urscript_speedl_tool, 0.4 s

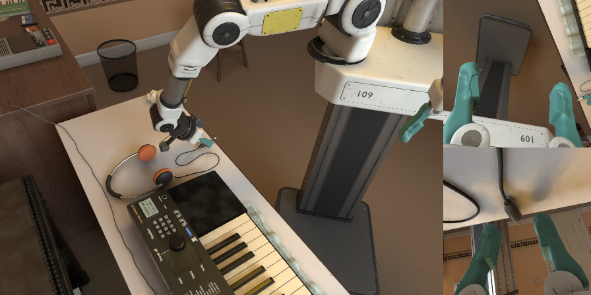R -30 702 729, 50 76 40, -63 0 78, 34. L 347 352 381, 0 100 0, -98 0 21, 72. Camera 735, 2 71 70, 100 -3 0

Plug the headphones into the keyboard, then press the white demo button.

speedl(in_tool([0.015, 0.000, 0.018, 0.00, 0.00, 0.00]), a=5) # right
rq_move(135) # right
speedl(in_tool([0.000, 0.000, 0.000, 0.00, 0.00, 0.00]), a=5) # left
rq_move(0) # left
